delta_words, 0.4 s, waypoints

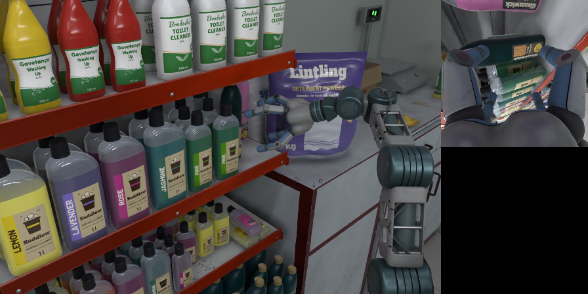R 120 476 1077, -85 40 36, -5 61 -79, 131, tips 0 -75 157, 75 0 157, 0 75 158, -75 0 158. Camera 628, 0 45 89, 100 1 0

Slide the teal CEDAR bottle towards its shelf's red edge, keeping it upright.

R left 2 up 2 away 10 tipaway 1 tipleft 2 open 1t500500501i500500500m500500499r500500499
